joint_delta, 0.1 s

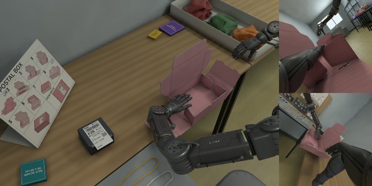R joints 38 75 -47 99 131 -54 -72, 469 -286 142, 12 33 -94, 31 88 35, 81, tips 13 -10 103, 18 87 105, 3 89 105, -11 88 103, -23 85 88. L joints 52 47 -78 78 143 -50 -93, 491 127 15, -2 -48 -88, -12 87 -47, 25, tips 47 -87 63, 22 -121 81, 3 -129 86, -15 -122 81, -33 -103 72. Torso joints 696. Base. Camera -7 832 1076, 50 -44 -74, -65 -76 1

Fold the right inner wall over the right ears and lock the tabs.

R450505493496513542457500t500500500i499502500m500501500r500503500l499503498 L494497500494501497493504t506504502i500500500m500500500r500500500l500501501 B500500500
